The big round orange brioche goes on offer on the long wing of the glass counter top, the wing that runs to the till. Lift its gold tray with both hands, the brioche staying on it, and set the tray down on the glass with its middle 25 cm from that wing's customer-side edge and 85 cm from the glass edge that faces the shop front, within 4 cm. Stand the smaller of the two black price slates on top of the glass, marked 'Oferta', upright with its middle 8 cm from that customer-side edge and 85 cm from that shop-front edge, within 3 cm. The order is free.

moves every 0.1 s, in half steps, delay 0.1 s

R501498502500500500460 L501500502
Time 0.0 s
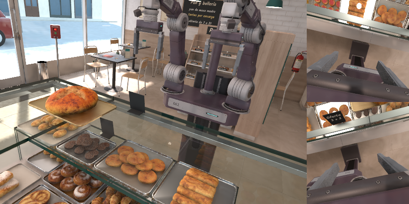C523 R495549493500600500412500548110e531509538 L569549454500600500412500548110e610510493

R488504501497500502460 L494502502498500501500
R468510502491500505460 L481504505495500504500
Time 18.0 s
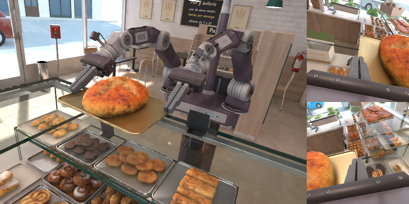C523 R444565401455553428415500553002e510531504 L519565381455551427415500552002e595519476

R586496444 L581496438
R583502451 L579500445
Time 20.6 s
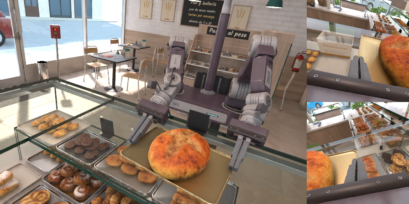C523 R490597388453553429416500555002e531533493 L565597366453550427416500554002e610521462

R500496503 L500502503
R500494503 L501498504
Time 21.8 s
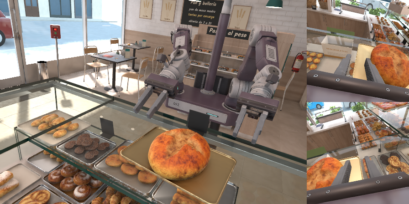C523 R497573399453552429416500555040e535520508 L572574376453550427416500554040e616512481

R505488509 L505486509
hold
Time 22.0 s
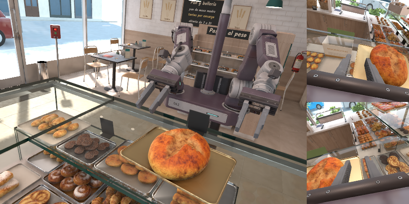C523 R498572400453553429416500555040e535519509 L572573377453550427416500554040e616511483

hold
hold
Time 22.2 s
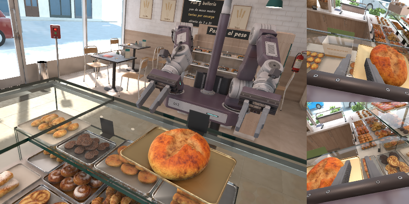C523 R498572399453553429416500555040e535519509 L572573377453550427416500554040e616511483

hold
hold
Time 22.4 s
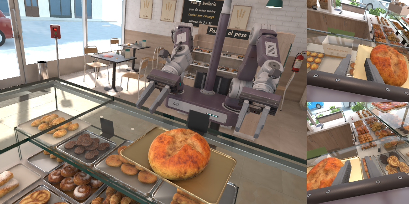C523 R498572399453553429416500555040e535519509 L572573377453550428416500554040e616511483

R500496507 L500498507
R499498508 L498498507
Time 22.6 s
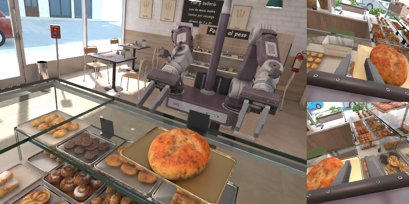C523 R498572399453553429416500555040e535519509 L572573377453550427416500554040e616511483

R498498507 L496496505
hold
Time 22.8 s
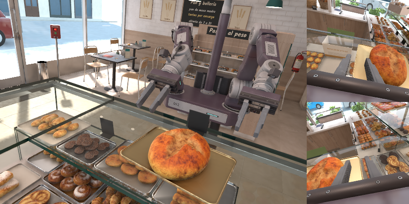C523 R498572400453553429416500555040e535519510 L572573377453550427416500554040e616511484

hold
L501498504
hold
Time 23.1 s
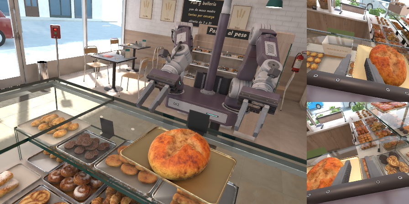C523 R498572400453553429416500555040e535519510 L572573378453550427416500554040e616511484

hold
hold
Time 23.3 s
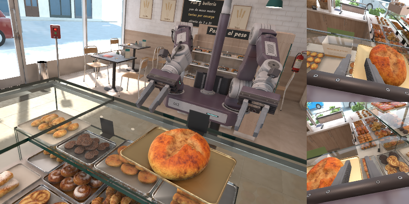C523 R498572400453553429416500555040e535519510 L572573378453550427416500554040e616511484

hold
hold
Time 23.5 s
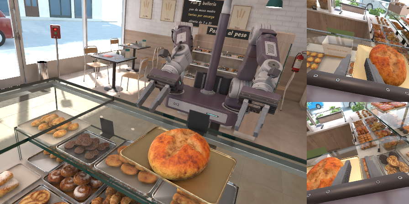C523 R498572400453553429416500555040e535519510 L572573378453550427416500554040e616511484

hold
hold
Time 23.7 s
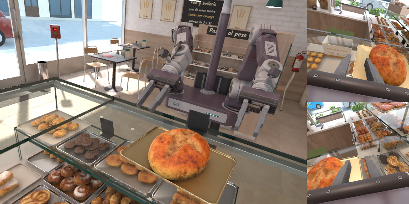C523 R498572400453553429416500555040e535519510 L572573378453550427416500554040e616511484

hold
hold
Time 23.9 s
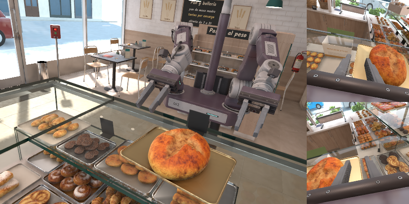C523 R498572400453553429416500555040e535519510 L572573378453550427416500554040e616511484

done
